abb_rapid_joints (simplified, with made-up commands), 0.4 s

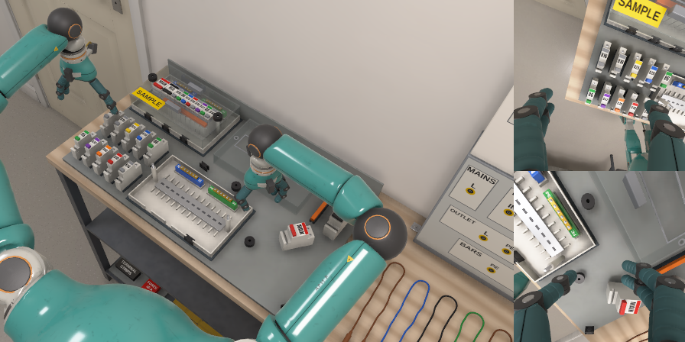R joints 140 60 -95 102 111 -82 112, 508 -104 114, 5 -1 -100, 71 -70 4, 64, tips 0 -41 145, 12 40 146, -12 40 147. L joints 133 81 -87 69 -75 104 -72, 576 401 188, 0 0 -100, 0 -100 0, 126, tips 0 75 145, 12 -74 147, -12 -74 147. Torso joints 351. Base. Camera -137 -274 1126, 57 17 -80, 35 -93 6
T_ROB_R: MoveAbsJ [140.5,60.3,-95.0,101.6,111.1,-82.2,111.8], v10, fine, tool0;
T_ROB_R: g_MoveTo 63.9;
T_ROB_R: Set_thumb [0.0,-41.1,145.4];
T_ROB_R: Set_index [11.5,40.1,146.5];
T_ROB_R: Set_middle [-11.5,39.6,146.9];
T_ROB_L: MoveAbsJ [132.9,81.1,-86.7,69.5,-74.7,103.7,-72.1], v10, fine, tool0;
T_ROB_L: g_MoveTo 126.1;
T_ROB_L: Set_thumb [0.0,75.1,145.4];
T_ROB_L: Set_index [11.5,-74.1,146.5];
T_ROB_L: Set_middle [-11.5,-74.1,146.5];
Set_torso [351.3];
Set_base [0.0,0.0,0.0];

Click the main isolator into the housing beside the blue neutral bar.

T_ROB_R: MoveAbsJ [140.7,75.3,-95.8,107.7,112.9,-86.1,112.9], v300, fine, tool0;
T_ROB_R: g_MoveTo 64.5;
T_ROB_R: Set_thumb [0.0,-40.5,145.5];
T_ROB_R: Set_index [11.5,40.5,146.5];
T_ROB_R: Set_middle [-11.5,40.0,146.9];
T_ROB_L: MoveAbsJ [133.0,81.1,-86.7,69.4,-74.7,103.8,-72.1], v10, fine, tool0;
Set_base [-0.1,0.0,0.0];
